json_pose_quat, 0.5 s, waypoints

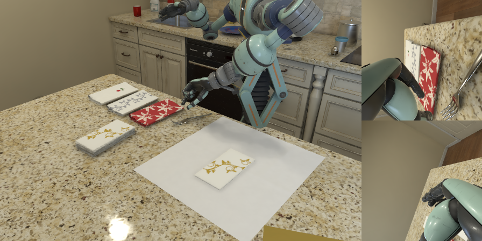R 447 -57 363, 2 100 7, 96 0 -27, 96, tips 15 -12 123, 21 106 124, 4 106 125, -13 107 122. L 410 381 79, 66 34 -67, -44 90 1, 14, tips 15 -26 124, 15 -67 125, 6 -44 74, -10 -40 66. Camera 486 1499 638, -4 -87 -49, -100 5 -1
{"right": {"position": [0.447, -0.057, 0.363], "rotation": [0.580, -0.549, -0.403, -0.448], "gripper": 0.096, "thumb": [0.015, -0.012, 0.123], "index": [0.021, 0.106, 0.124], "middle": [0.004, 0.106, 0.125], "ring": [-0.013, 0.107, 0.122]}, "left": {"position": [0.410, 0.381, 0.079], "rotation": [0.395, -0.206, 0.890, 0.098], "gripper": 0.014, "thumb": [0.015, -0.026, 0.124], "index": [0.015, -0.067, 0.125], "middle": [0.006, -0.044, 0.074], "ring": [-0.010, -0.040, 0.066]}}

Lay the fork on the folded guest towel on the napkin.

{"left": {"position": [0.390, 0.371, 0.007], "thumb": [0.015, -0.027, 0.124], "index": [0.015, -0.068, 0.125], "middle": [0.006, -0.043, 0.075], "ring": [-0.010, -0.041, 0.065]}}
